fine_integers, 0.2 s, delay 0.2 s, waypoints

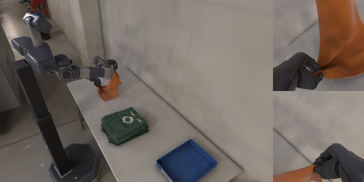R 637 9 352, 38 0 -93, 93 0 38, 0, tips 15 41 125, 22 52 126, 2 49 125, -13 47 122, -28 49 109. L 551 233 58, 4 -1 -100, -99 12 -4, 0, tips 18 -47 121, 19 -62 126, 4 -57 125, -13 -52 121, -27 -54 109. Base. Camera -288 -1315 1231, 55 59 -59, 73 -68 -1
63694,922,35249,20103,20108,3904,0,1495,4075,12492,2194,5191,12617,188,4883,12536,-1278,4669,12186,-2813,4862,10876,55103,23317,5818,-20648,23365,-465,0,1790,-4660,12123,1947,-6204,12622,364,-5671,12459,-1271,-5226,12146,-2722,-5406,10891,0,0,0

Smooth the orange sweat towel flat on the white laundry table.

64836,-90,32773,20108,20100,3935,0,2004,7723,10515,1849,2880,11509,475,3925,12002,-1276,4697,12197,-2798,4851,10871,55169,23345,5805,-20751,23291,-459,0,1903,-7042,10811,1967,-3911,11710,440,-4902,12126,-1271,-5215,12145,-2713,-5401,10892,-6,-7,-6
